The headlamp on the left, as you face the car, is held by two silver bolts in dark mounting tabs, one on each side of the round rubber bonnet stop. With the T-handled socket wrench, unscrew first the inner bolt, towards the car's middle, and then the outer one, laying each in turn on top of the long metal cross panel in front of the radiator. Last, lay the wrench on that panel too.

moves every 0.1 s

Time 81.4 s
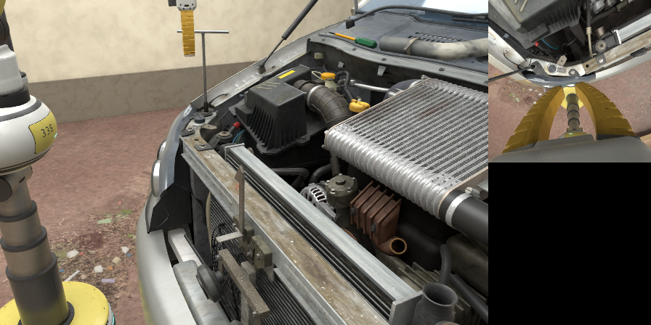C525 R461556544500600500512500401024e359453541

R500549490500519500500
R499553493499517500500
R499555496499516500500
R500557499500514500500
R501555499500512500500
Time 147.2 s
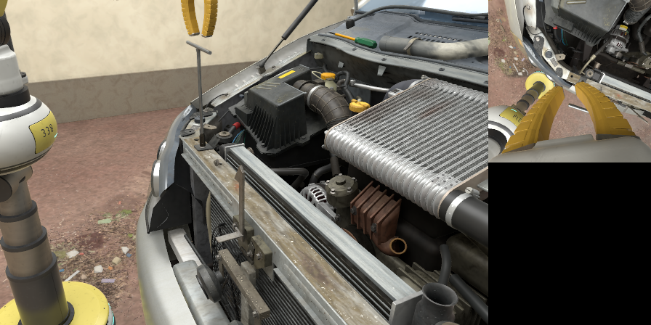C525 R471541538500600499583499444024e362454539

R499515554501513500500
R499519551501514500500
R499524548501516500500
R499529547501517500500
R499534543501517501500
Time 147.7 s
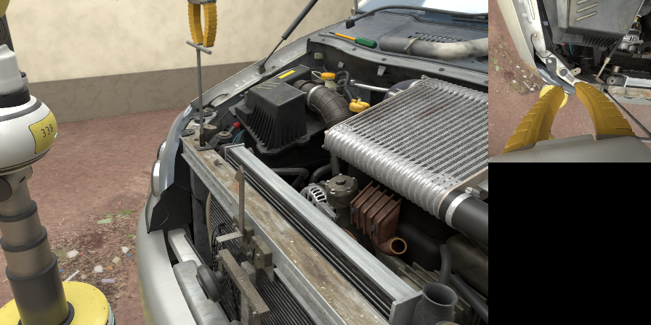C525 R470553564501600499564499423024e365456546

R499537540501518501500
R500539534501519500500
R500540530500519500500
R499542526500520500500
R500542522501520500500
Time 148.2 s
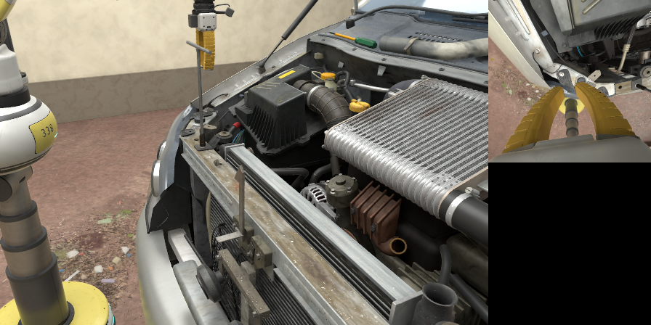C525 R470574581500600499534499406024e374463554

R500542517501520500500
R499541513501519500500
R499541510500519500500
R500539507500519500500
R500537504500517500500
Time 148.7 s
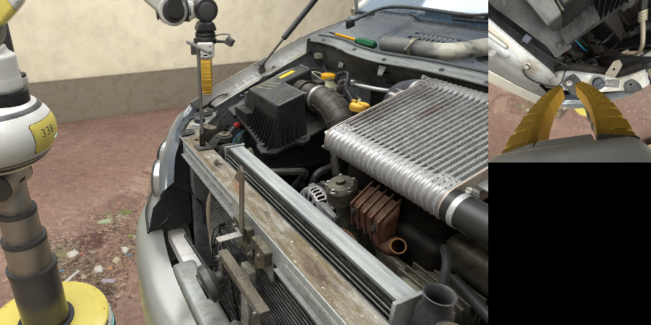C525 R470596586500600499500499400024e384472560

R500533502501513500500
R500525501500507500500
R500516500
R500508500
hold
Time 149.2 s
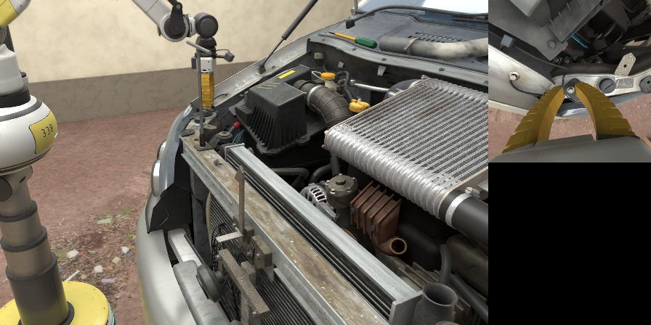C525 R470606587500600499491499400024e389478561

R500500499
hold
R500501500
R500507500501499500500
R500512500501498500500
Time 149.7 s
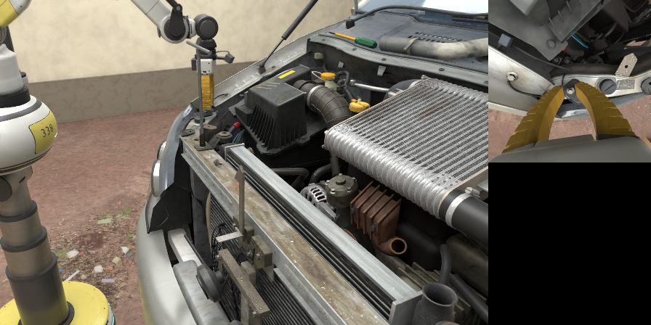C525 R470607586500600500492500400024e389478561

R500512500500498500500
R500509500
hold
hold
R499501500500500500483
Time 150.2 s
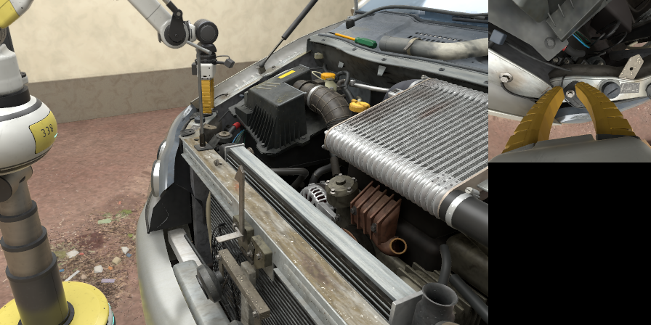C525 R470610586500600500493500400024e391481562

hold
hold
hold
hold
R500500499
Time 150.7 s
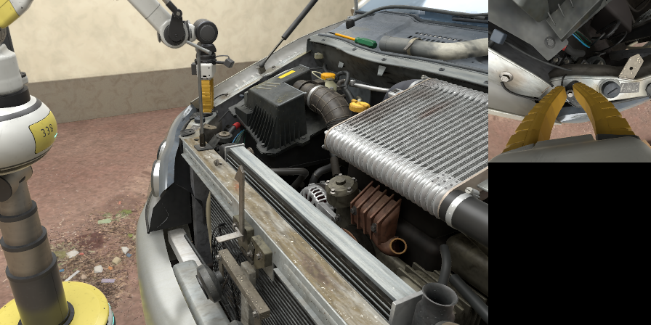C525 R469610586500600500493500400013e391480562

hold
hold
hold
R501501500500500500497
R501498500
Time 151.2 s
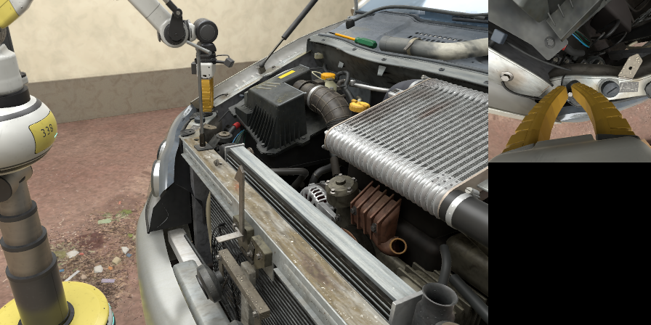C525 R469610586500600500493500400008e391480562

R501490500
R500482500
R500485500
hold
hold
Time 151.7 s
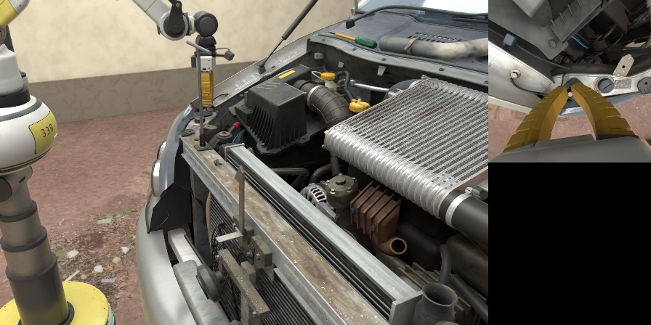C525 R470604586500600500493500400007e388477561

hold
hold
hold
R500500500
hold
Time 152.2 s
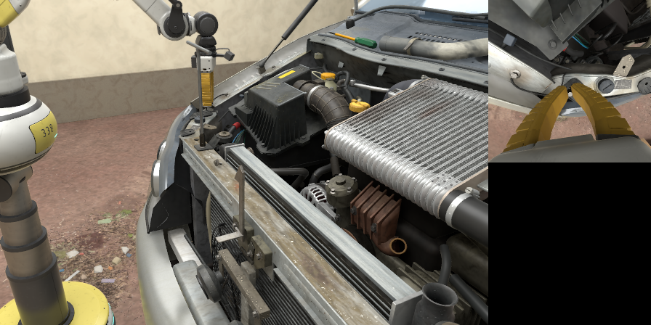C525 R469604586500600500493500400007e388477561

hold
R495490496501499497500
R490480490501499493500
R479473479501500490500
R472472470501501490500
R469474462501502490500
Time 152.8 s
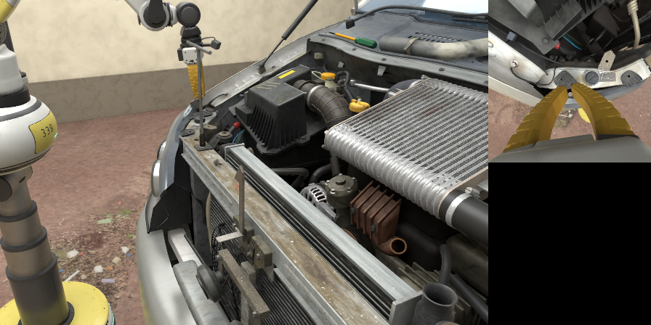C525 R462595579512599502494502400007e376465556

R470477457501504491500
R471480455501506492500
R474482453500507493500
R477484450499507493500
R480486449499508492500
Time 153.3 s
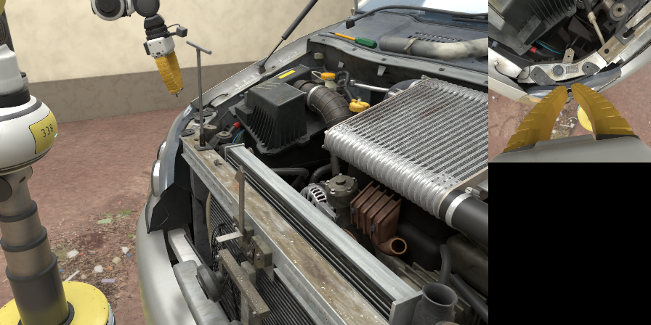C525 R448584555527596501485506401007e356451544

R484489447498509492500
R487490445498510492500
R492492445497511493500
R496494443497512493500
R502496444497511493500
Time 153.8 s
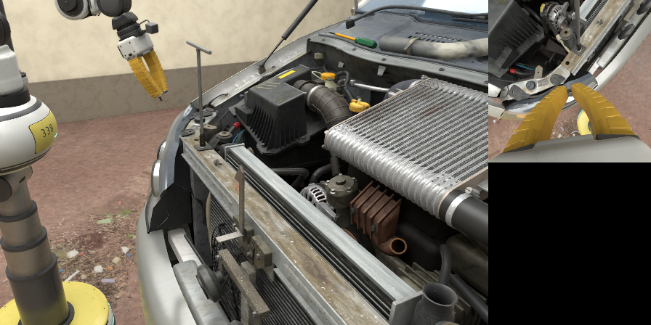C525 R441579527540592493468507405007e344447538

R507498444496511492500
R513501444495510492500
R518503445495509492500
R525506447495508493500
R530509449494506493500
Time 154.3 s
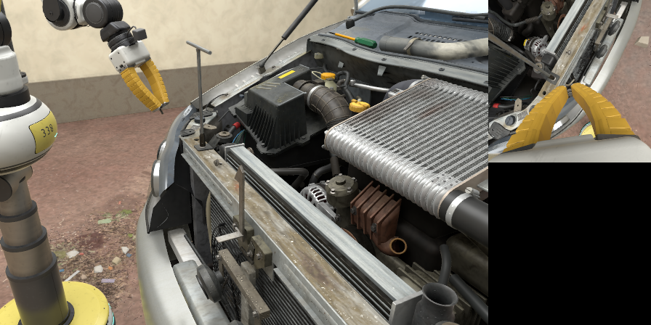C525 R448580498550585481454507411007e351450530

R535513454494505493500
R538515459494504492500
R542518462494502492500
R544520467494500492500
R545522472494499492500
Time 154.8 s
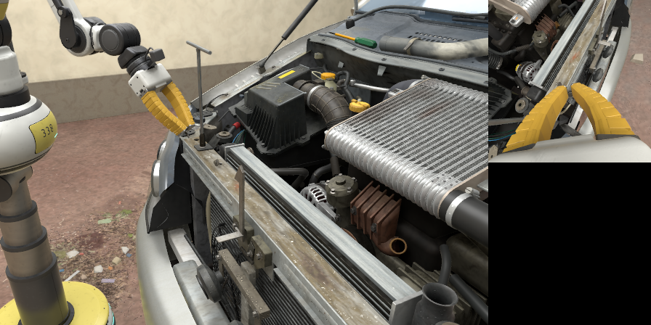C525 R467588477559575470451505413007e371461520

R547525476493499491500
R545531482492497490500
R540534488491496490500
R527529494493497492500
R514522499496498495500
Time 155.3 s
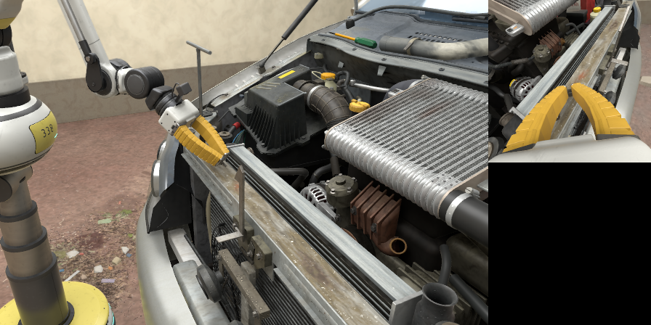C525 R488602468572560464455501411007e390482512

R505516500498499497500
R501511500499500499520
R500506500
hold
hold
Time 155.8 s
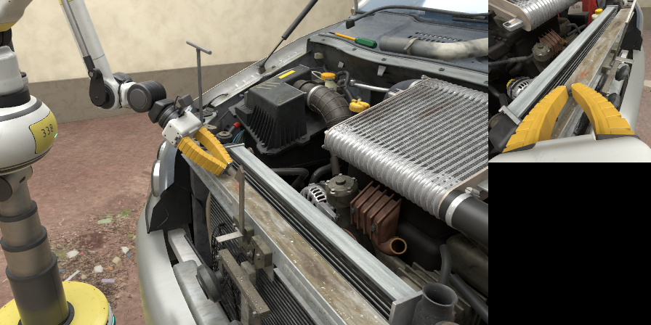C525 R489607468573557463456500410008e394488511

hold
hold
hold
hold
hold
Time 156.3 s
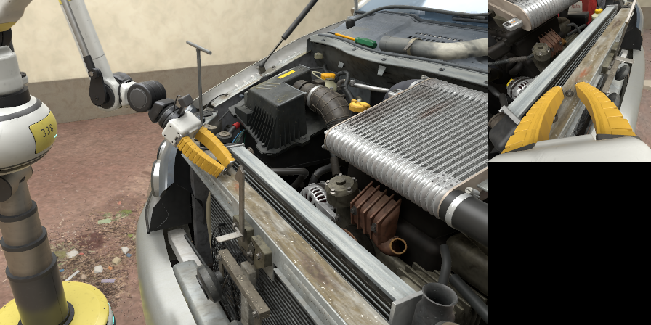C525 R489607468573557463456500410026e394487511

hold
hold
R498487500500499501500
R495473500500498503500
R485461502500494507500
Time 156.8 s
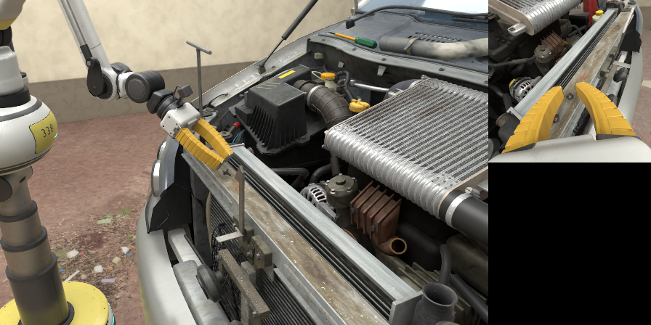C525 R487600468572560465457499410026e390482511

R476455506501491510500
R471454513501488510500
R470456519501487509500
R471457524501486508500
R472458527501486507500
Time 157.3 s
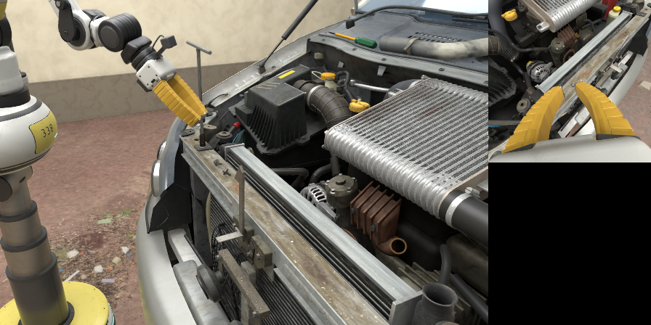C525 R473577477566573482479495402026e366459518

R474459530501484505500
R475460533502483504500
R479462535502481503500
R483463536502480503500
R490467534502480501500
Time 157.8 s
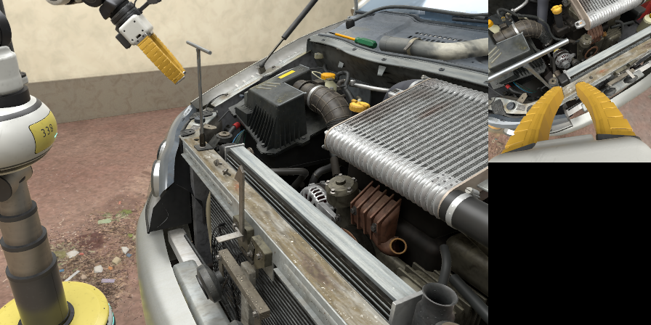C525 R461557494563578504511497401026e343448529

R497472532503479500500
R505478526503480499500
R511483521503481498500
R512490514502486498500
R509494509502491498500
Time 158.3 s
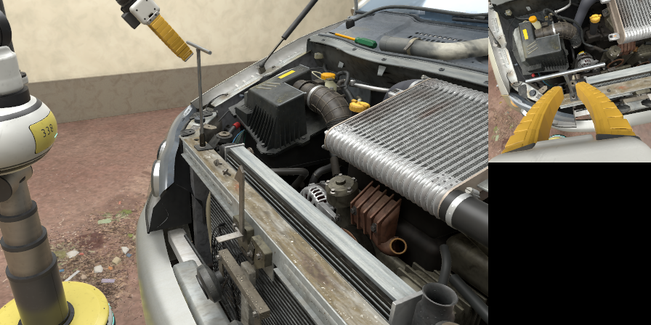C525 R464547505559576525540499408026e340447530

R505497504
R502499501501498499500
hold
hold
R506506503
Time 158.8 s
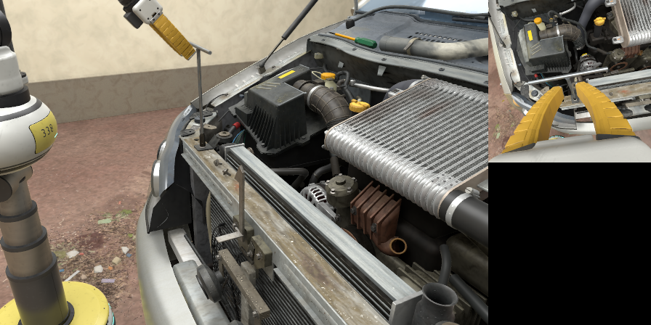C525 R465547506560575528542500409026e341447530

R512511506
R515514507
R514513506
R511509505
R508505504
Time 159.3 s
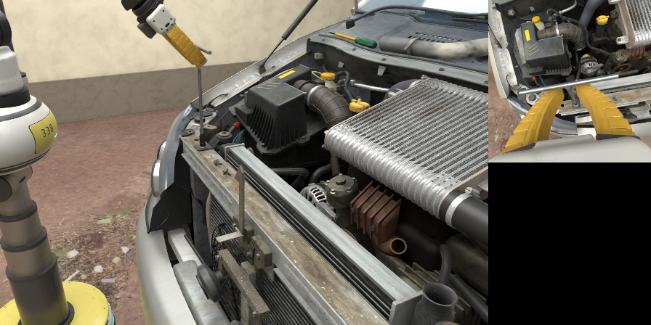C525 R472553509560575528542500409026e348449528

R505502502
hold
hold
R499499500500500500473
R500500500
hold
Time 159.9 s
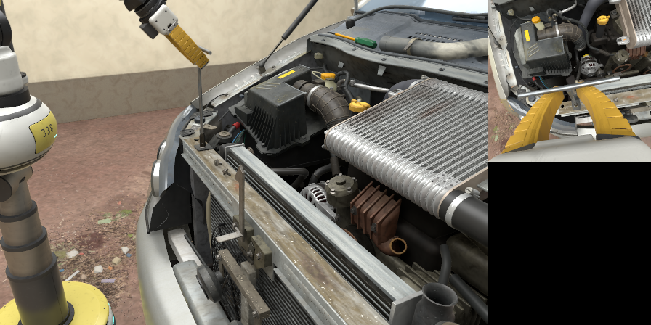C525 R472553510560575528542500409026e349450528

hold
hold
hold
hold
hold
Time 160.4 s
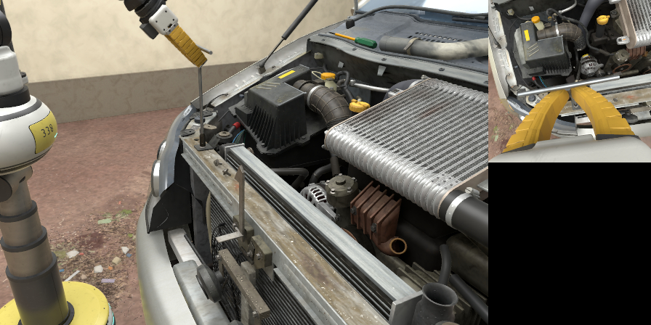C525 R472553510559575528542500409003e349450527

hold
hold
R500494500
R500489500499500500500
R502486500497499500500
R505486501495497501500
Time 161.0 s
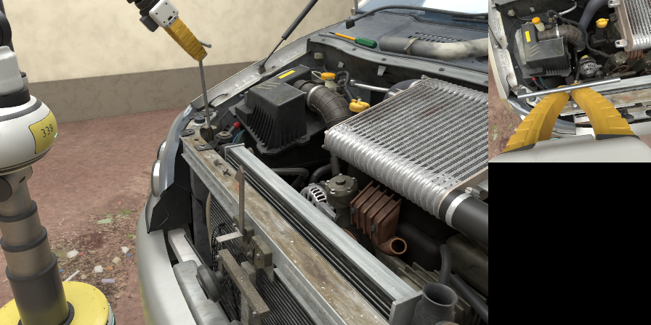C525 R473549509559577526543498410002e347449529

R510486500490493502500
R514488500487491503500
R516491498485490503500
R517494497485490502500
R517497495484490502500
